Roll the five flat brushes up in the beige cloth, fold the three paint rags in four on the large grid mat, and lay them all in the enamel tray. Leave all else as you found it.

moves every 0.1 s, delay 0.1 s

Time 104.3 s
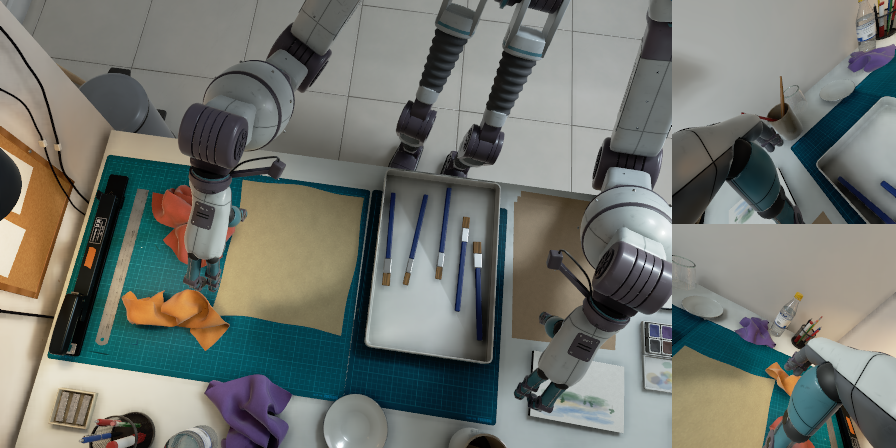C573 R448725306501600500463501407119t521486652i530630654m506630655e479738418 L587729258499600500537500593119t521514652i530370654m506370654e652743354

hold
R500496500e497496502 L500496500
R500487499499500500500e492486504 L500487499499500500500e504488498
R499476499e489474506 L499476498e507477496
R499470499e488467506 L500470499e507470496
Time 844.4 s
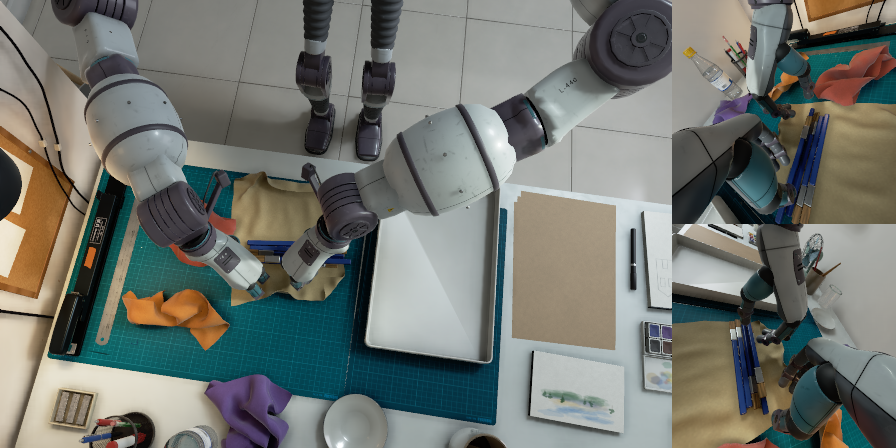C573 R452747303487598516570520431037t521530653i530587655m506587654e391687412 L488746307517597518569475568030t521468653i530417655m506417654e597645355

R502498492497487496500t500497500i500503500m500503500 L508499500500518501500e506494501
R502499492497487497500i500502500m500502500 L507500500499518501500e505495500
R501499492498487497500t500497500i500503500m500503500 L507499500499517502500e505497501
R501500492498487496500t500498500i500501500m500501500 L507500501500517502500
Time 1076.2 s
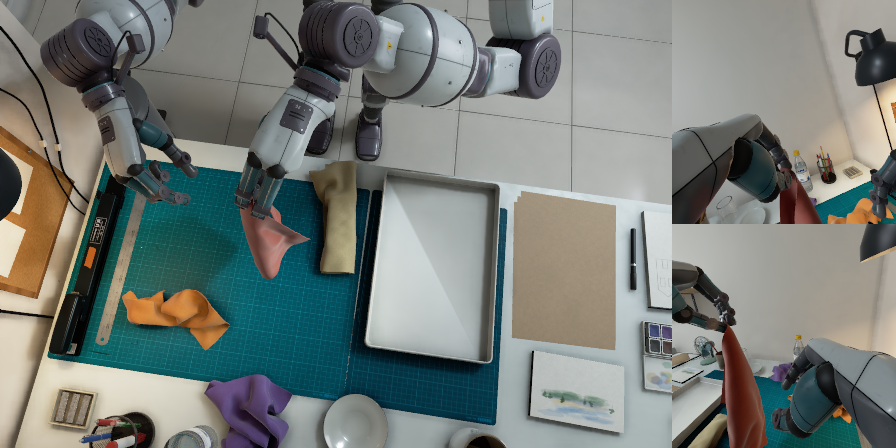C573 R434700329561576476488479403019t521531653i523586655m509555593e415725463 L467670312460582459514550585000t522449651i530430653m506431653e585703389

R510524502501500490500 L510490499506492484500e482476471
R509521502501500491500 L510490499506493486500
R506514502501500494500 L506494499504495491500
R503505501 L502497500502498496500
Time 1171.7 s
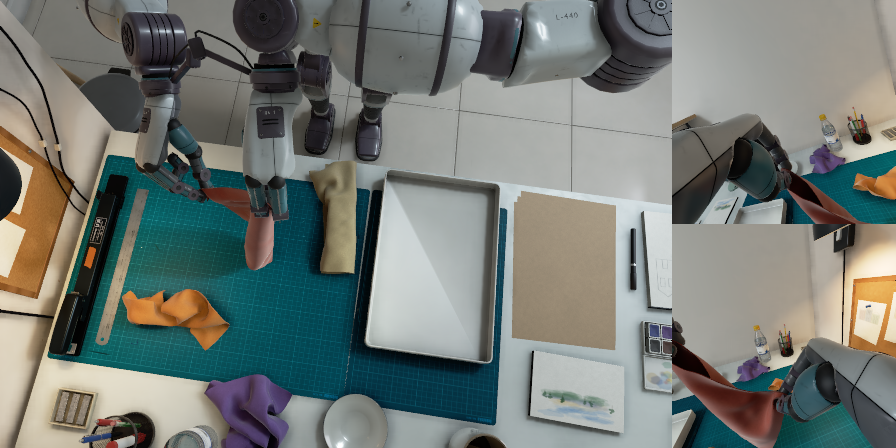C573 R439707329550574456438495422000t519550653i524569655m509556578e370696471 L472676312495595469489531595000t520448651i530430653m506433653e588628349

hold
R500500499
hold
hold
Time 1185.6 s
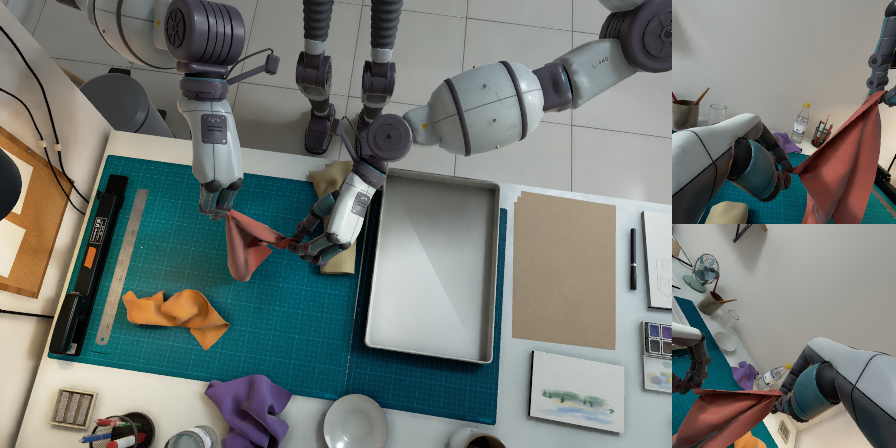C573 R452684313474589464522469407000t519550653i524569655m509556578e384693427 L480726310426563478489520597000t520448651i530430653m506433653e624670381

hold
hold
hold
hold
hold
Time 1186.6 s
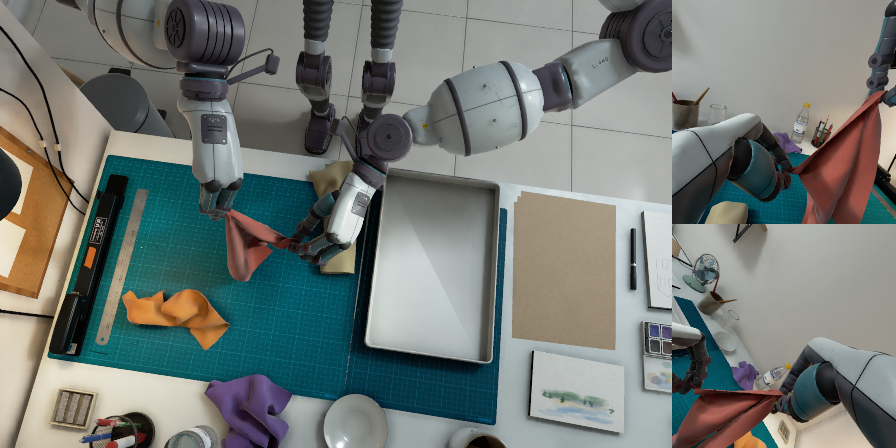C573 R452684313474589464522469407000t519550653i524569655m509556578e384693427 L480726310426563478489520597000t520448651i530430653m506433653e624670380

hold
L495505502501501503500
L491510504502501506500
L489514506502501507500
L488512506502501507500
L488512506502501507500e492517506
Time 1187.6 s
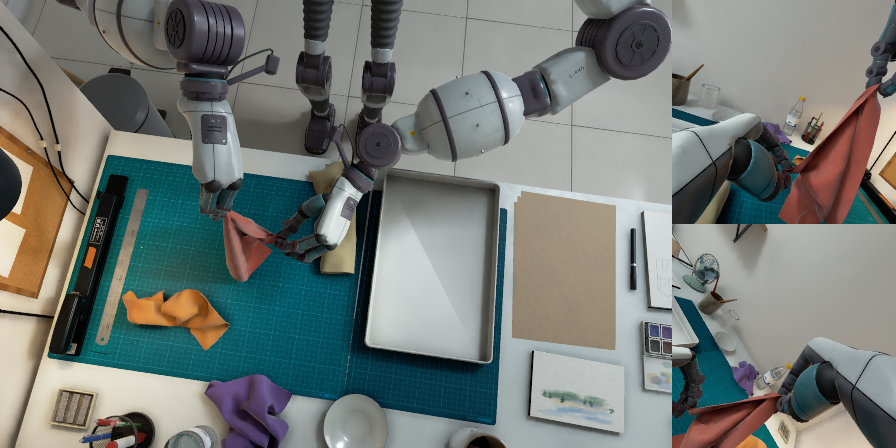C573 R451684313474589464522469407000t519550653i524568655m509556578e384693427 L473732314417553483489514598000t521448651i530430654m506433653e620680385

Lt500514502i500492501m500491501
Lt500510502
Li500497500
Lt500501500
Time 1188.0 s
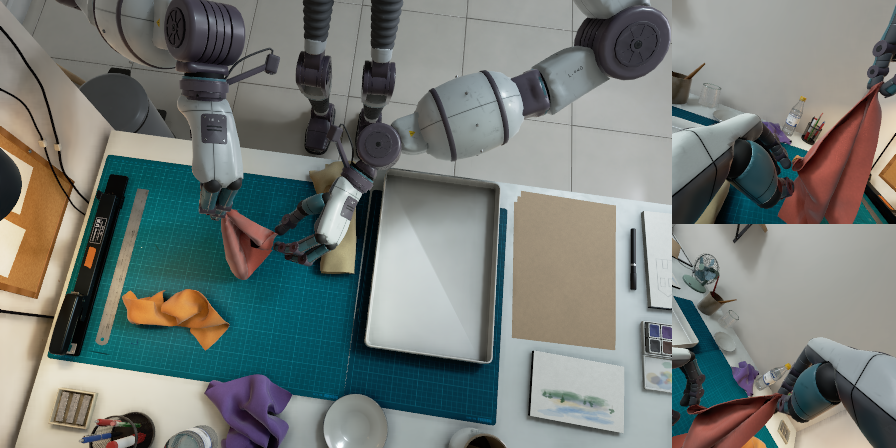C573 R452684313474589464522469407000t519550653i524568655m509556578e384693427 L473733314417553483488514598015t521460653i530424655m506424654e620681385

Lm500499501
Lt500503499i500496500m500496500
Lt500504500i500495500m500495500
Lt500504500i500496500
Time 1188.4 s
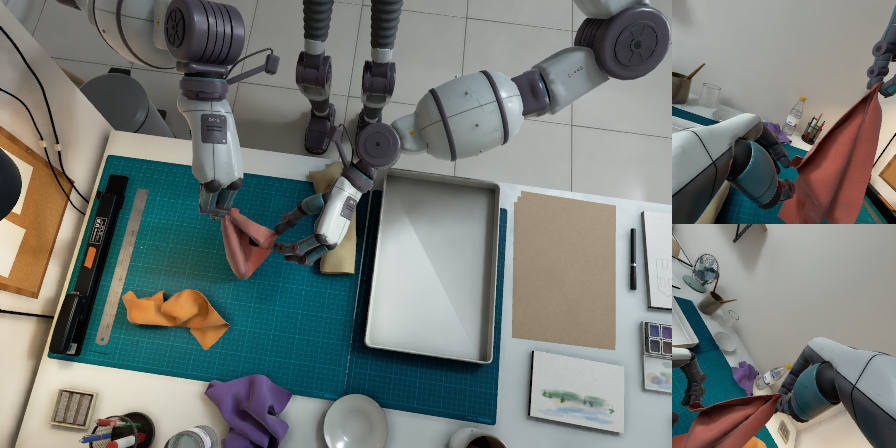C573 R451684313474589464522469407000t519550653i524568655m509556578e384693427 L473733314417553483488514598020t521462653i530422654m506422655e620681385

hold
hold
L501500500
L507498501
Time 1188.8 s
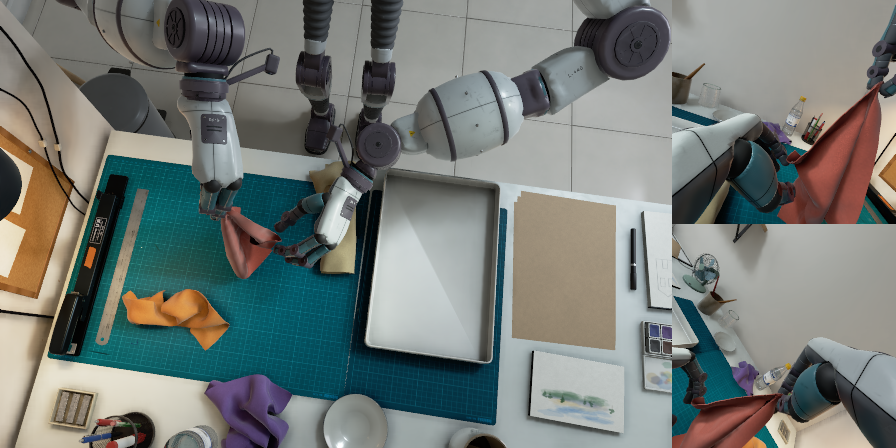C573 R451684313474589464522469407000t519550653i524568655m509556578e384693427 L473733314417553483488514598028t521466653i530418655m506418654e620681385

L514496503t500501500i500499500m500499500
L518495504
L519495503e517492506
L518495503e516491506
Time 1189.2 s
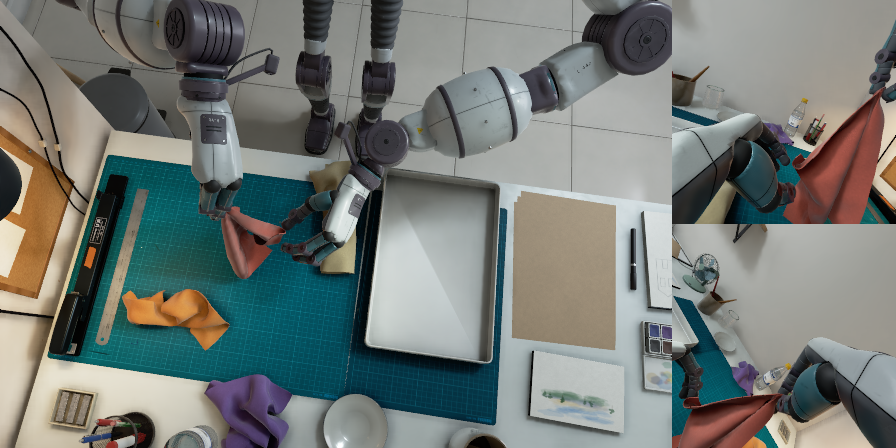C573 R451684313474589464522469407000t519550653i524568655m509556578e384693427 L477731315417553483488514598029t521467653i530417655m506417654e624679387

L517496502e515492506
L510497502
L504499501
hold
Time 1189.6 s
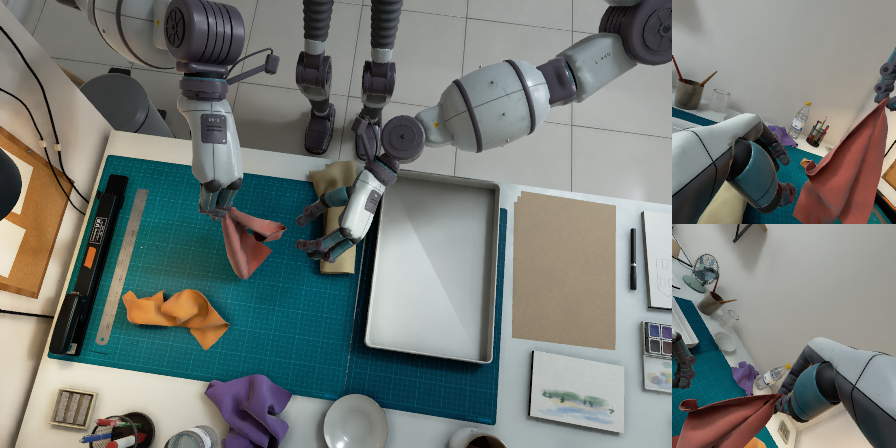C573 R452684313474589464522469407000t519550653i524568655m509556578e384693427 L484730316417553483488514598030t521467653i530417655m506417654e629676390

hold
hold
hold
hold
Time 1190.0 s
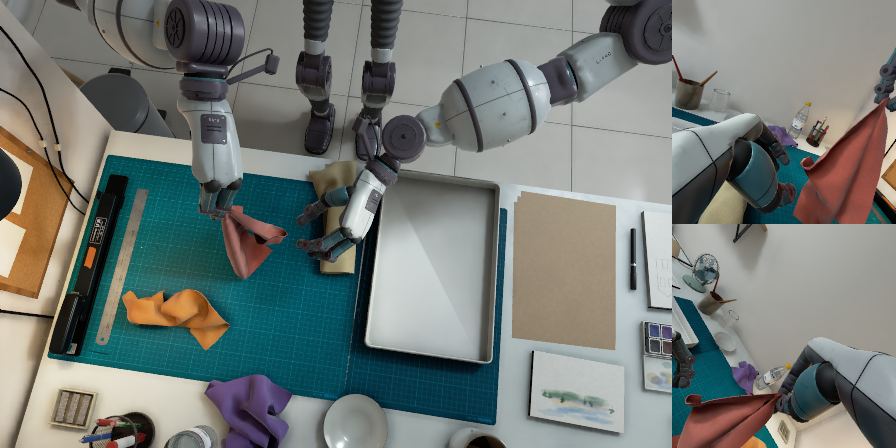C573 R451684313474589464522469407000t519550653i524568655m509556578e384693427 L484730316417553483488514598030t521467653i530417655m506417654e630676390

hold
hold
hold
hold
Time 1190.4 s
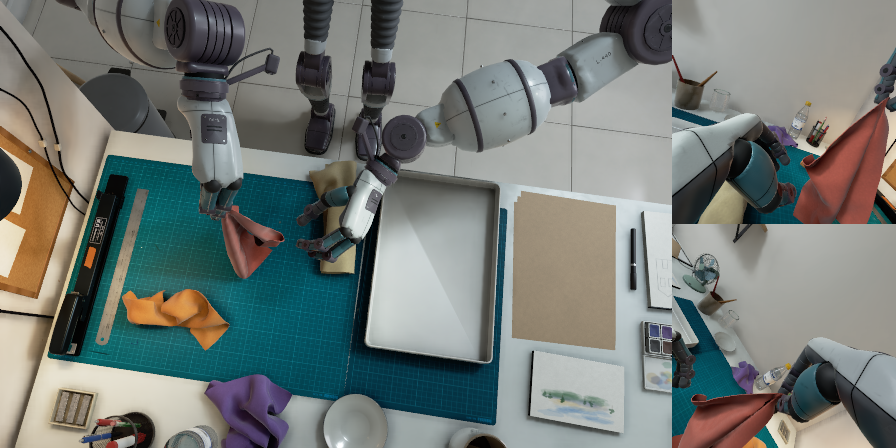C573 R452684313474589464522469407000t519550653i525568655m509556578e384693427 L484730316417553483488514598030t521467653i530417655m506417654e630676390

hold
hold
hold
hold
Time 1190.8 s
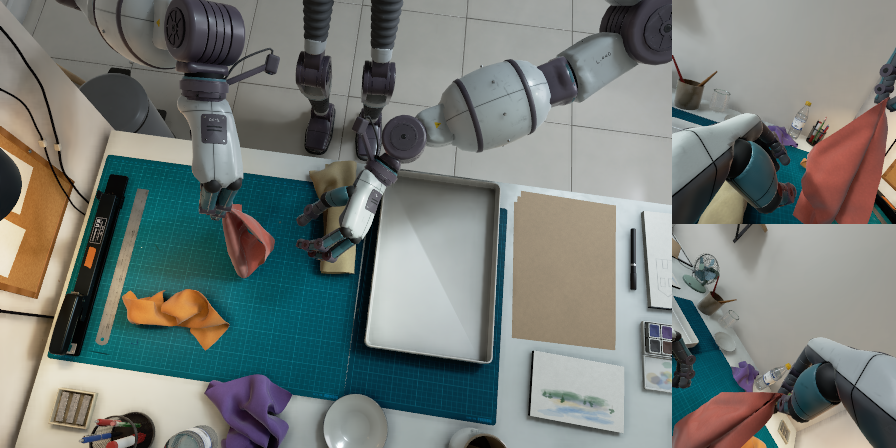C573 R452684313474589464522469407000t519550653i525568655m509556578e384693427 L484730316417553483488514598030t521467653i530417655m506417654e629676390

hold
hold
hold
hold
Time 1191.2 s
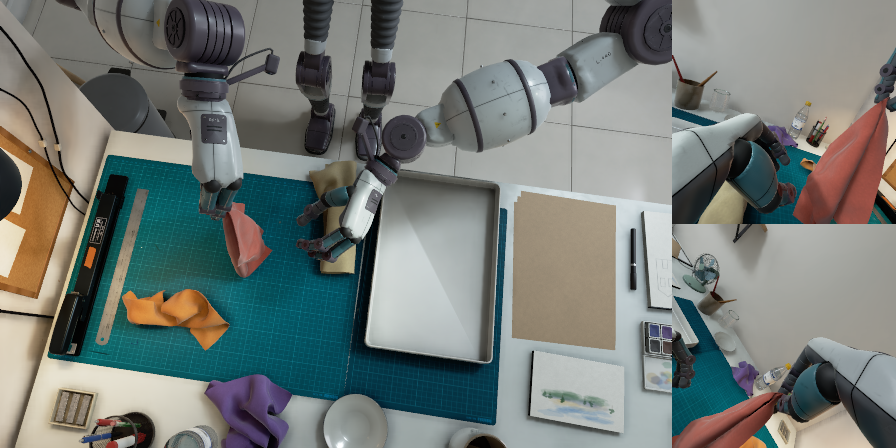C573 R452684313474589464522469407000t519550653i525568655m509556578e384693427 L484730316417553483488514598030t521467653i530417655m506417654e629676390

hold
hold
hold
hold
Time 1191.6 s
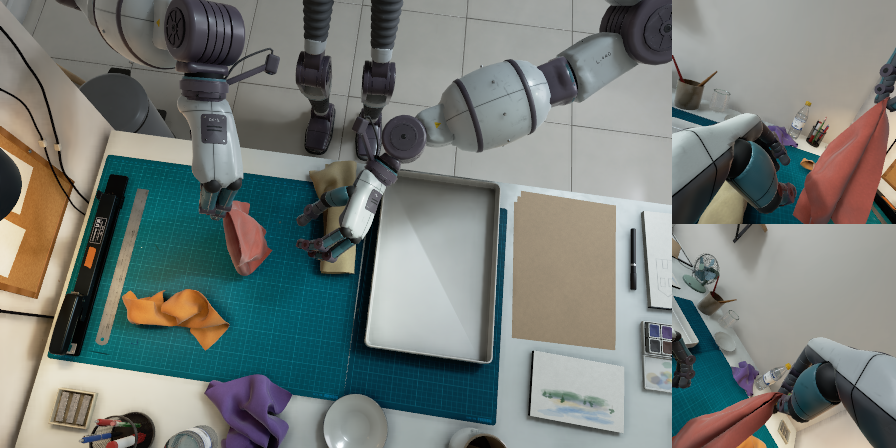C573 R452684313474589464522469407000t519550653i525568655m509556578e384693427 L484730316417553483488514598030t521467653i530417655m506417654e629676390

hold
hold
hold
hold
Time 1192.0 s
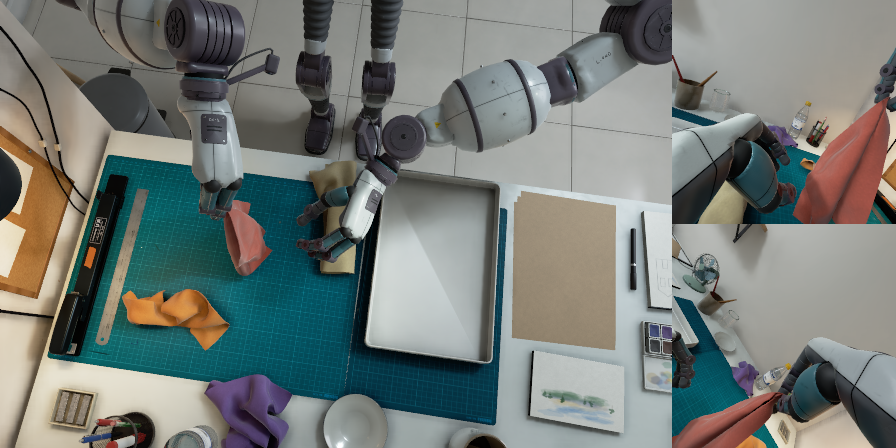C573 R452684313474589464522469407000t519550653i525568655m509556578e384693427 L484730316417553483488514598030t521467653i530417655m506417654e629676390

hold
hold
hold
hold
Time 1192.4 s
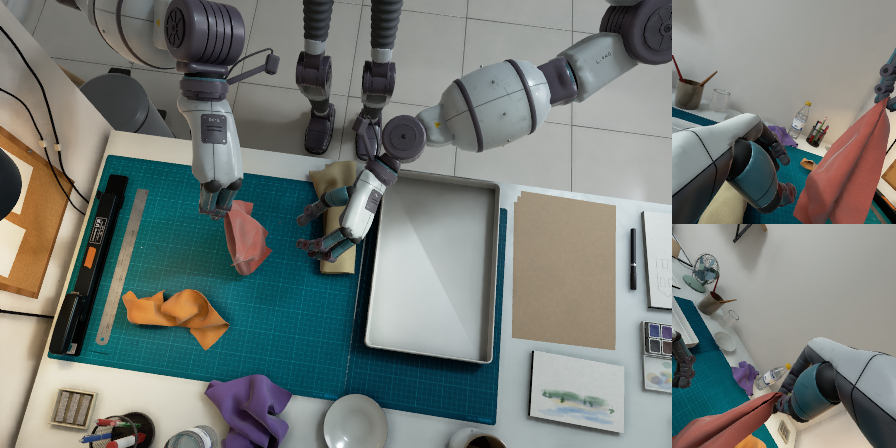C573 R452684313474589464522469407000t519550653i525568655m509556578e384693427 L484730316417553483488514598030t521467653i530417655m506417654e630676390

hold
hold
hold
hold
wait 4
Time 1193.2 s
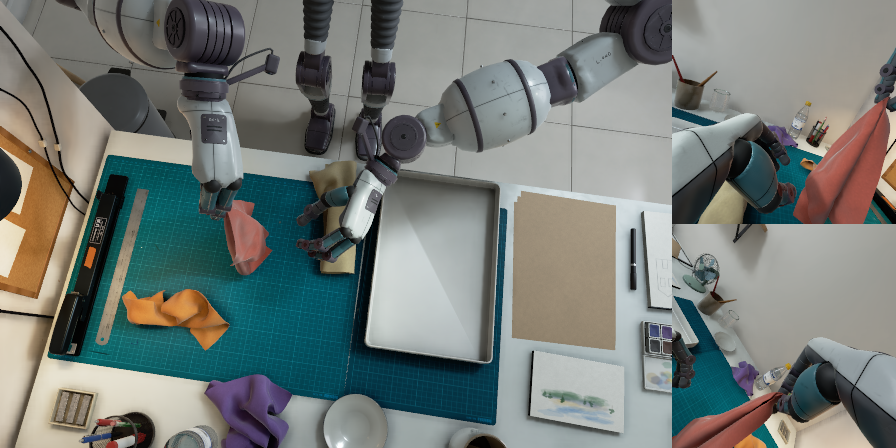C573 R452684313474589464522469407000t519550653i525568655m509556578e384693427 L484730316417553483488514598030t521467653i530417655m506417654e630676390

hold
hold
hold
hold
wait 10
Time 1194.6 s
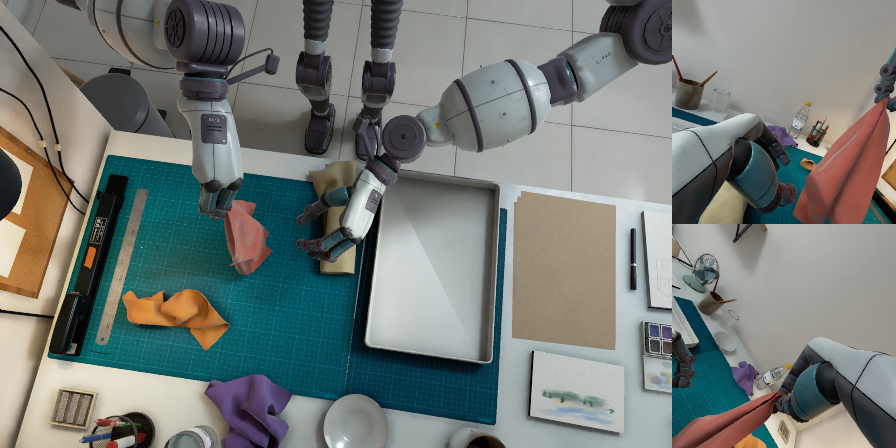C573 R452684313474589464522469407000t519550653i525568655m509556578e384693427 L484730316417553483488514598030t521467653i530417655m506417654e630676390

hold
hold
hold
hold
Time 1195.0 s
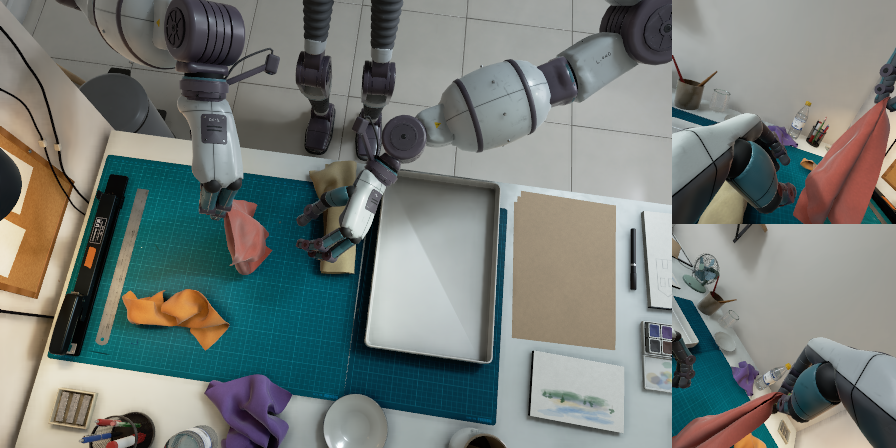C573 R452684313474589464522469407000t519550653i525568655m509556578e384693427 L484730316417553483488514598030t521467653i530417655m506417654e630676390

hold
hold
hold
hold
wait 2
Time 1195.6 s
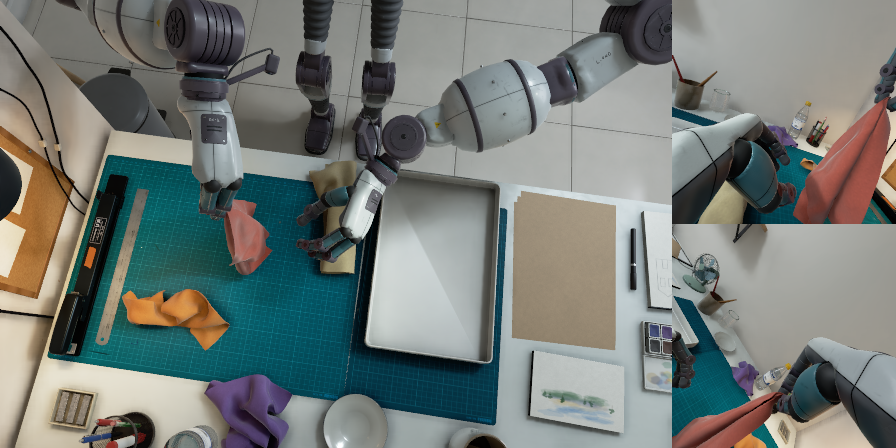C573 R452684313474589464522469407000t519550653i525568655m509556578e384693427 L484730316417553483488514598030t521467653i530417655m506417654e630676390

hold
hold
hold
hold
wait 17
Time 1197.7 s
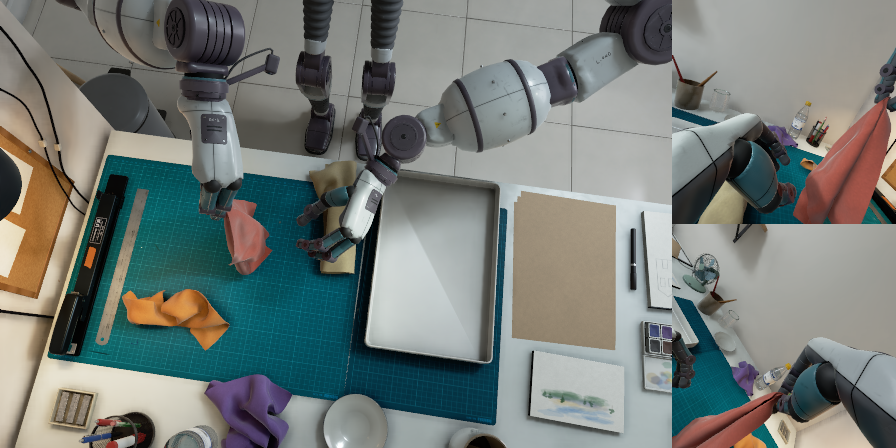C573 R452684313474589464522469407000t519550653i525568655m509556578e384693427 L484730316417553483488514598030t521467653i530417655m506417654e630676390

hold
hold
hold
hold
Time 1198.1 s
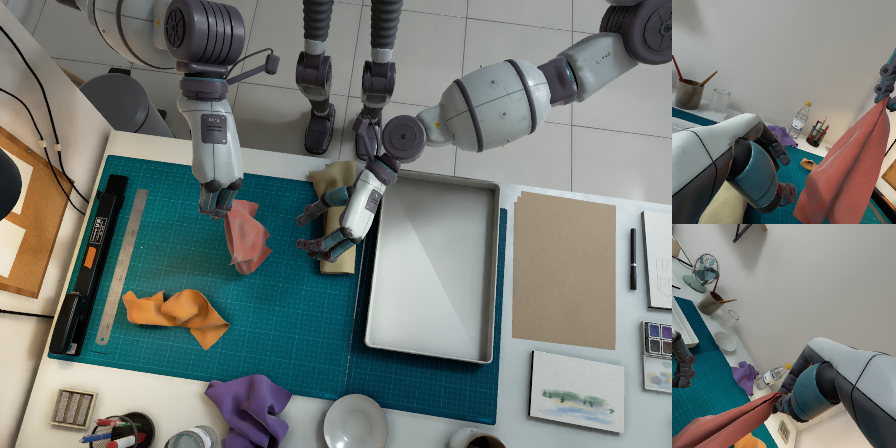C573 R452684313474589464522469407000t519550653i525568655m509556578e384693427 L484730316417553483488514598030t521467653i530417655m506417654e630676390

hold
hold
hold
hold
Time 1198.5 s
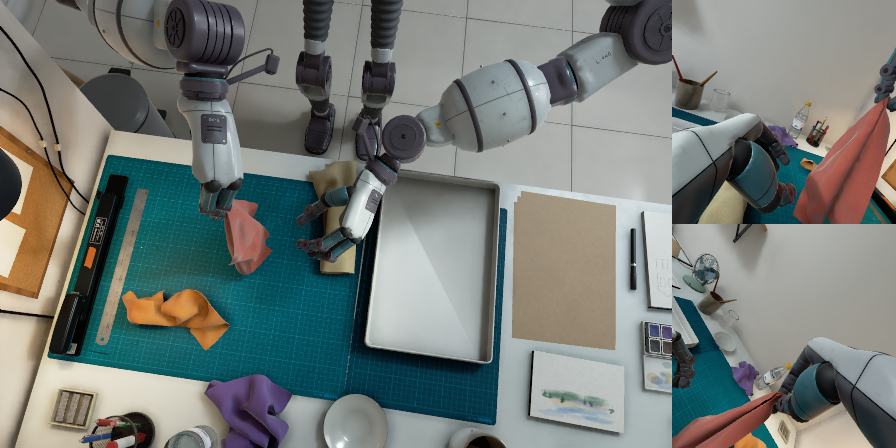C573 R452684313474589464522469407000t519550653i525568655m509556578e384693427 L484730316417553483488514598030t521467653i530417655m506417654e630676390

hold
hold
hold
hold
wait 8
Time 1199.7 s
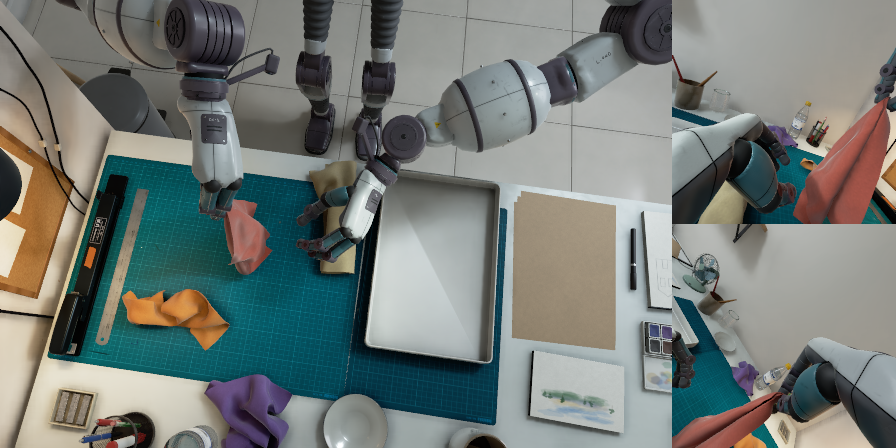C573 R452684313474589464522469407000t519550653i525568655m509556578e384693427 L484730316417553483488514598030t521467653i530417655m506417654e630676390

hold
hold
hold
hold
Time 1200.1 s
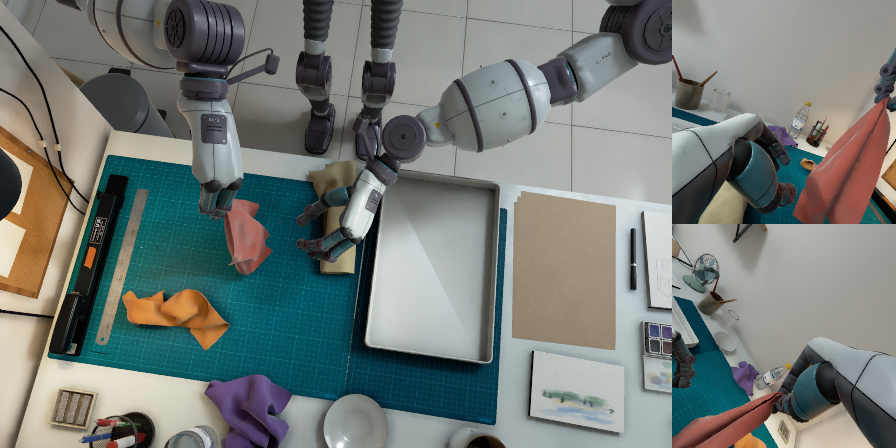C573 R452684313474589464522469407000t519550653i525568655m509556578e384693427 L484730316417553483488514598030t521467653i530417655m506417654e630676390

hold
hold
hold
hold
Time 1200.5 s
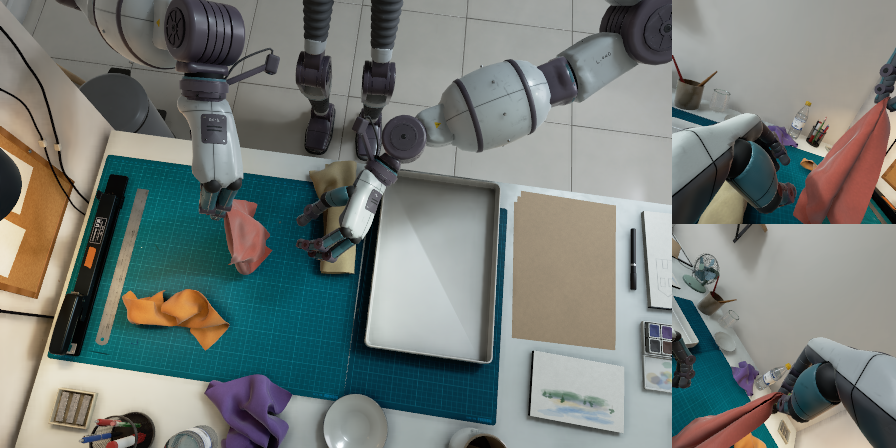C573 R452684313474589464522469407000t519550653i525568655m509556578e384693427 L484730316417553483488514598030t521467653i530417655m506417654e630676390

hold
hold
hold
hold
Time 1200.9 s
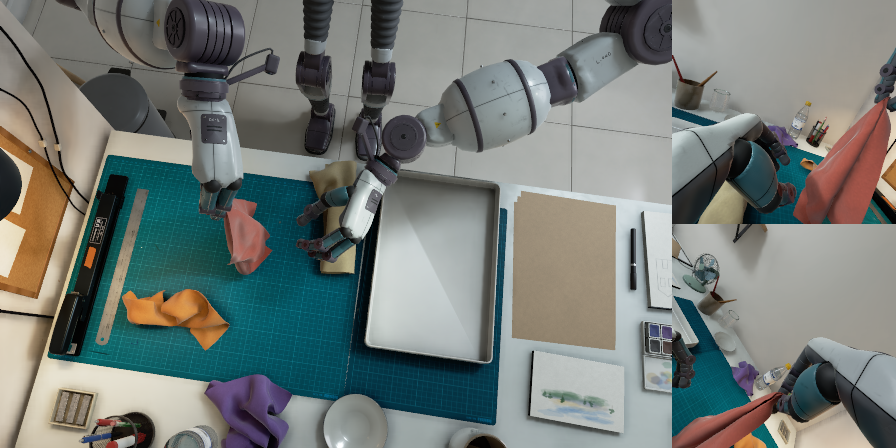C573 R452684313474589464522469407000t519550653i525568655m509556578e384693427 L484730316417553483488514598030t521467653i530417655m506417654e630676390

hold
hold
hold
hold
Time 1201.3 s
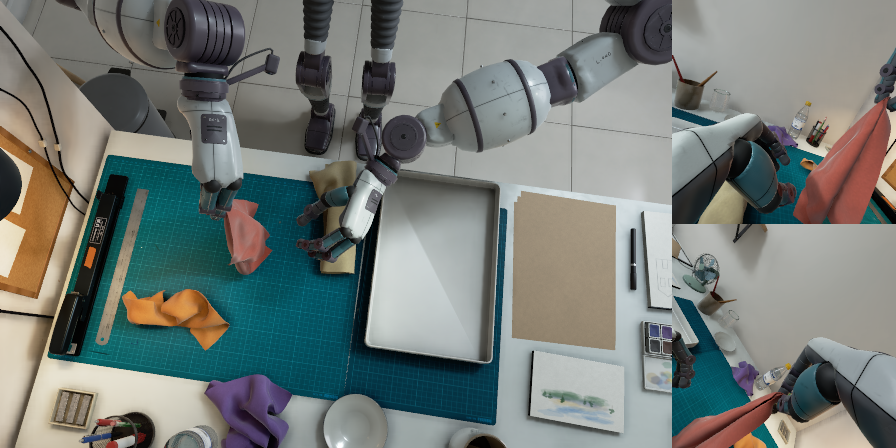C573 R452684313474589464522469407000t519550653i525568655m509556578e384693427 L484730316417553483488514598030t521467653i530417655m506417654e630676390

hold
hold
hold
hold
hold
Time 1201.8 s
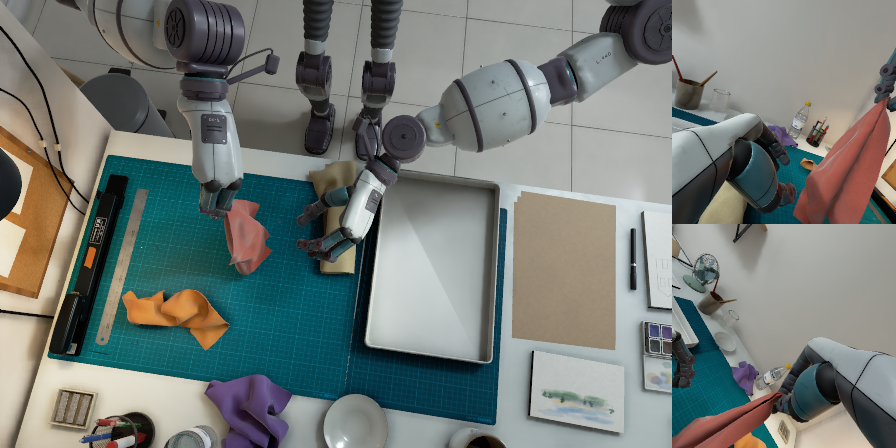C573 R452684313474589464522469407000t519550653i525568655m509556578e384693427 L484730316417553483488514598030t521467653i530417655m506417654e630676390

hold
hold
hold
hold
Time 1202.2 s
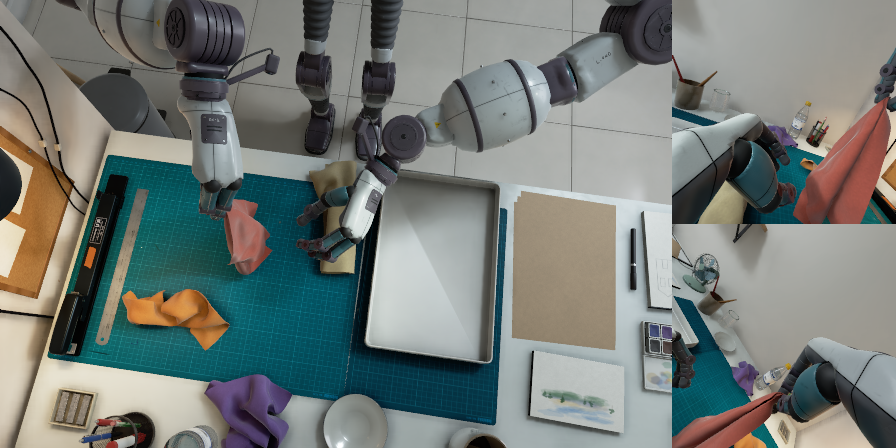C573 R452684313474589464522469407000t519550653i525568655m509556578e384693427 L484730316417553483488514598030t521467653i530417655m506417654e630676390

hold
hold
hold
hold
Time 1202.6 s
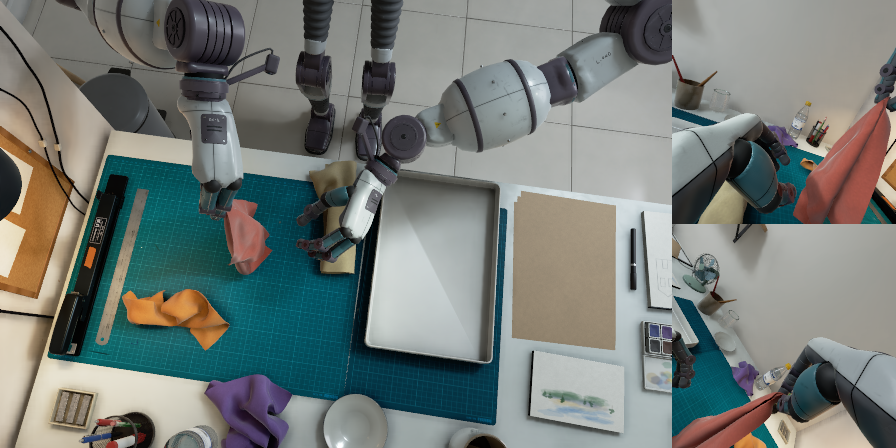C573 R452684313474589464522469407000t519550653i525568655m509556578e384693427 L484730316417553483488514598030t521467653i530417655m506417654e630676390

hold
hold
hold
hold
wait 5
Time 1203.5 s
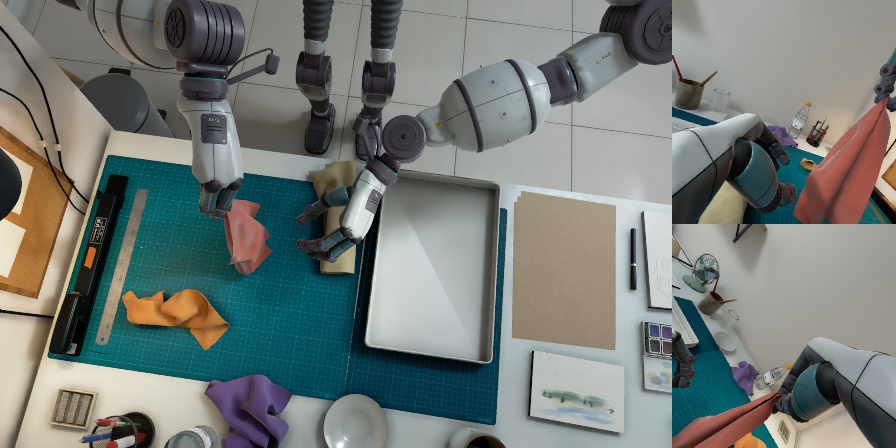C573 R452684313474589464522469407000t519550653i525568655m509556578e384693427 L484730316417553483488514598030t521467653i530417655m506417654e630676390

hold
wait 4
Re507507502
Re518518504
Re527526506
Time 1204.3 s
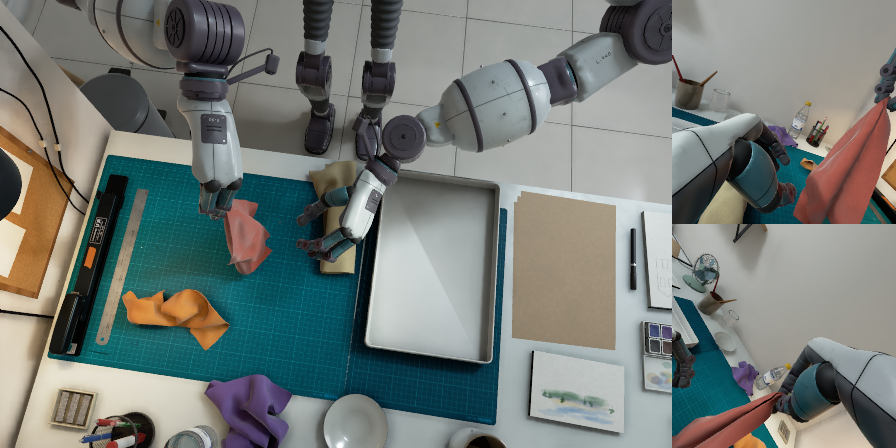C573 R451684313474589464522469407000t519550653i525568655m509556578e385694427 L484730316417553483488514598030t521467653i530417655m506417654e630676390

Re531528506
Re534526506
Re535525505
Re536524505
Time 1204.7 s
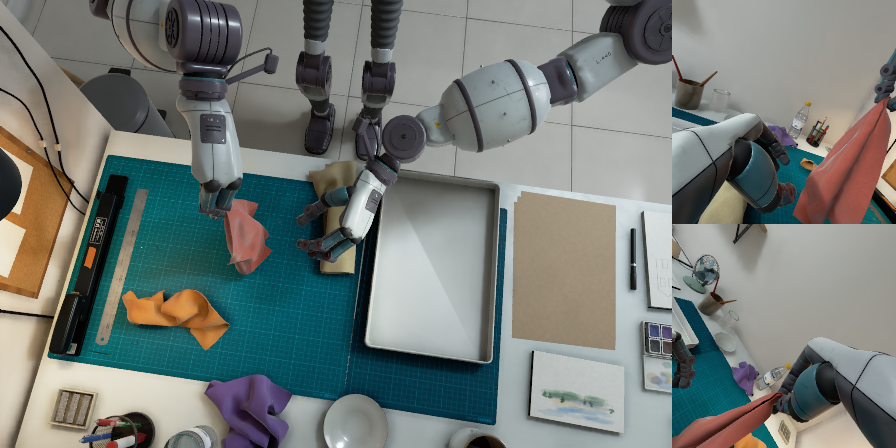C573 R451684313474590464522469407000t519550653i525568655m509556578e397705430 L484730316417553483488514598030t521467653i530417655m506417654e630676390

Re537522504
Re526515503
hold
hold
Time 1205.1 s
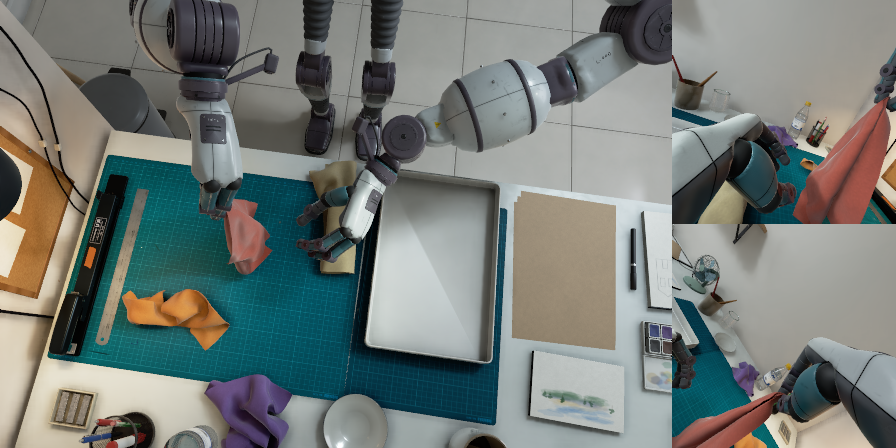C573 R452684313474590464522469407000t519550653i525568655m509556578e410713432 L484729316417553483488514598030t521467653i530417655m506417654e629676390

hold
hold
hold
R503498503500496501500 L501499496500506500500
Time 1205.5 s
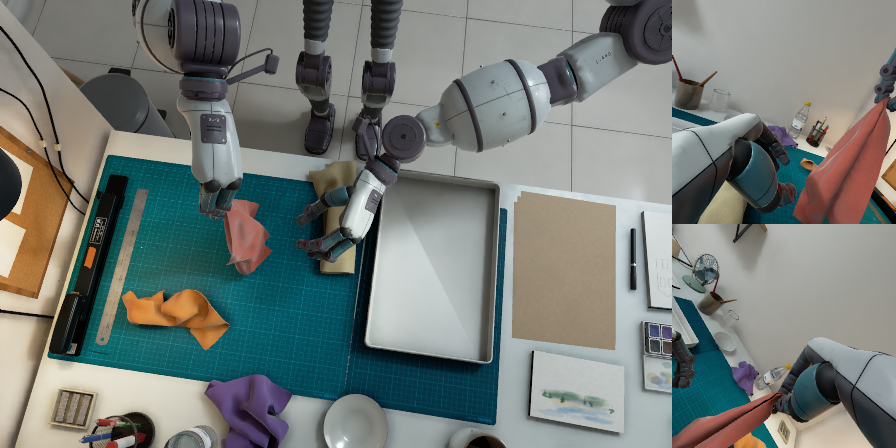C573 R451684313474589464522469407000t519550653i525568655m509556578e411713432 L484730316417553483488514598030t521467653i530417655m506417654e629676390

R505497505501492502500 L501498492500512501500
R505496507501489502500 L502497489501514501500
R505497506501489502500 L502499490502514500500
R505497506501490502500 L502497490501514500500
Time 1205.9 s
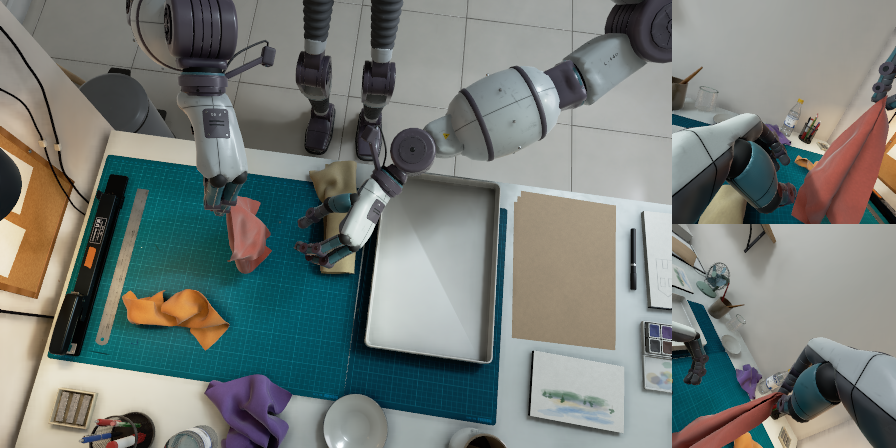C573 R453683315475589462531471410000t519550653i525568655m509556578e407712432 L484729314415552494501513599030t521467653i530417655m506417654e630673388

R505497506502490502500 L502497491501515500500
R506497507502489502500 L503498490502514501500
R505496507501489502500 L502496489501514501500
R505497507501490501500 L502498490501514500500
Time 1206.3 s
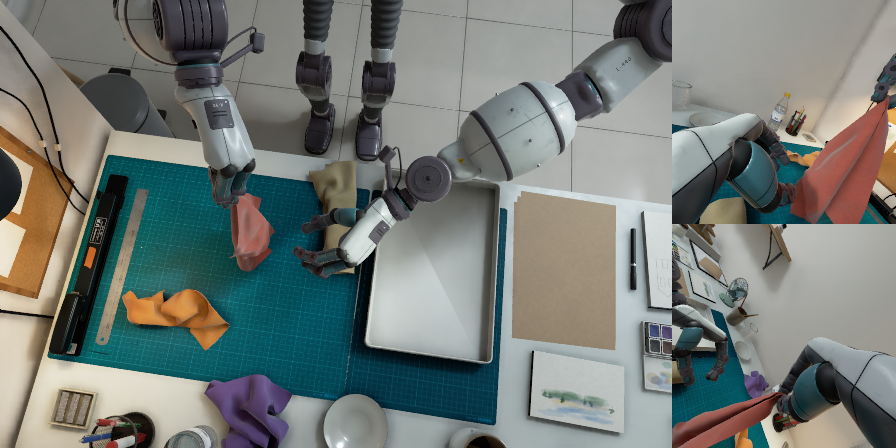C573 R456682318477589460545474415000t519550653i525568655m509556578e402709432 L484728311415551512521512597030t521467653i530417655m506417654e630667383

R505496506501490501500 L501497490501514500500
R505496506502490502500 L501496490502514500500e487493486
R505497506502489502500 L500498491502514500500e485496487
R506497506501489502500 L501498490501514500500e483496486
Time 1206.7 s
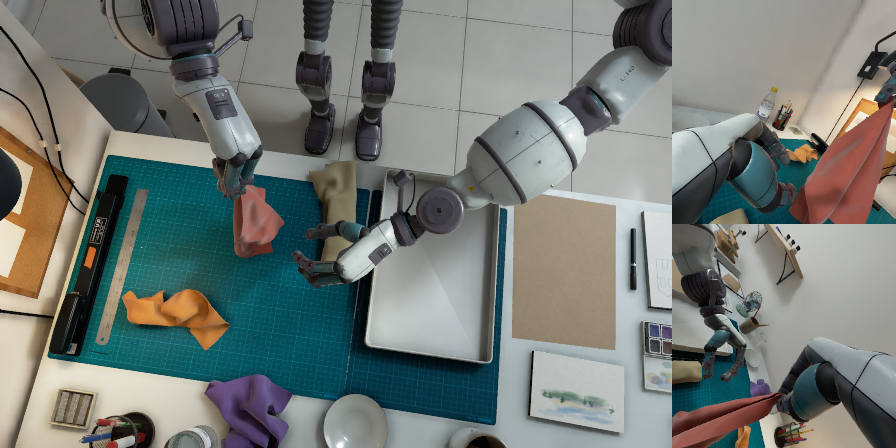C573 R458680320481589459558476422000t519550653i525568655m509556578e397706432 L485727307419550529540511591030t521467653i530417655m506417654e626663378

R505496506501490501500 L500497490501514501500e481496485
R505496507502490501500 L500497490501514501500i500501500m500501500
R505496506502490502500 L500498491501514500500t500499500
R505497506502489502500 L500497490501514500500
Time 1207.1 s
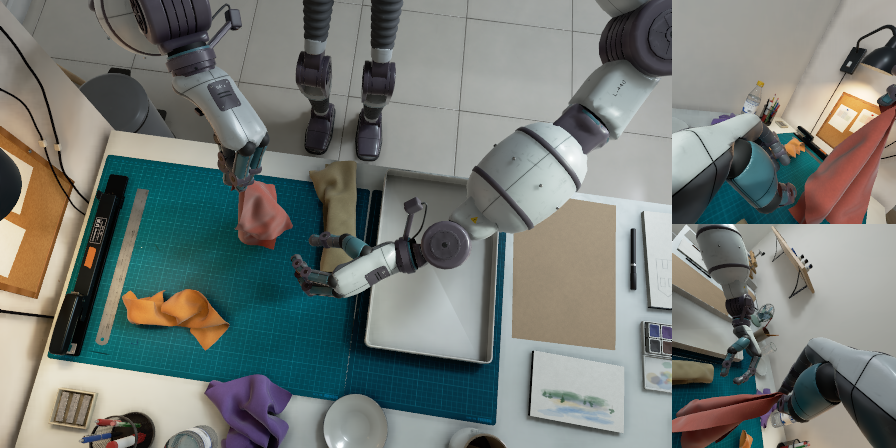C573 R460679323484589457570479431000t519550653i525568655m509556578e393703432 L485726304426549546557510582030t521467653i530417655m506417654e618662372

R505497506502489502500 L500497490501514500500
R505497506501490502500 L499498491502514500500
R505497506501490502500 L499497490501514500500
R505497507502490502500 L499498491501514500500
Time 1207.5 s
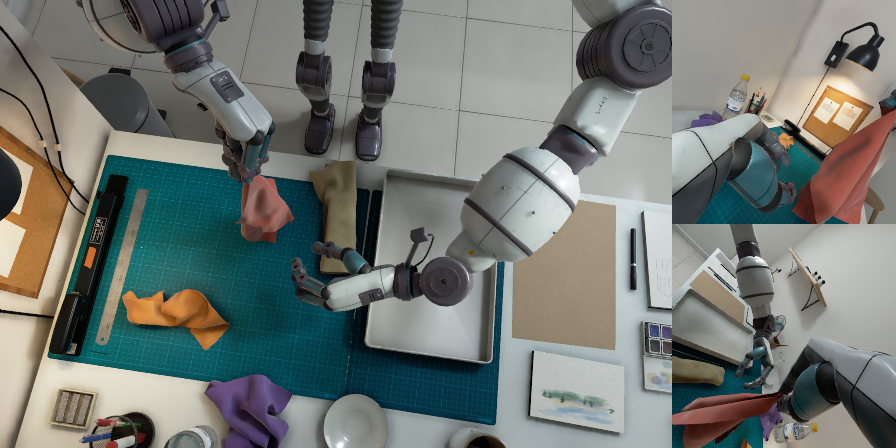C573 R462678325487589457579483441000t519550653i525568655m509556578e390700430 L486725301435548559570509570028t521466653i530418655m506418654e607661365

R505497506502490501500 L499498491501513500500
L499498494501509500500
R501499501500497500500
R501500501500499500500
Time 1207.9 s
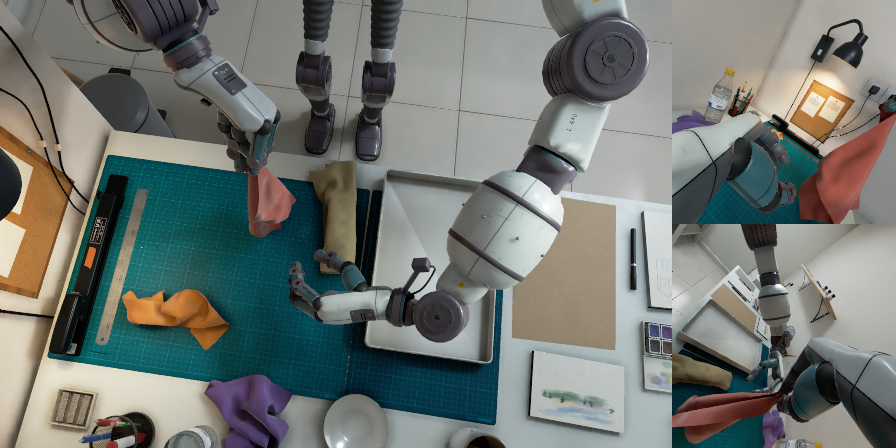C573 R465676328491590457587486452000t519550653i525568655m509556578e387697429 L486723298447547570582509556028t521466653i530418655m506418654e593661360

hold
hold
hold
hold
